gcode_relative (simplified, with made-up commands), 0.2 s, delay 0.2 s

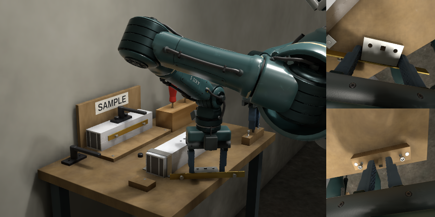R 329 -253 53, 0 0 -100, 1 -100 0, 20. L 323 71 14, 0 0 -100, -77 -64 0, 71. Base. Camera -158 971 497, 54 -79 -29, -82 -57 0

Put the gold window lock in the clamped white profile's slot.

T2 G91 G1 X0.0 Y0.0 Z3.3 A0.0 B0.0 C0.0 S55.8
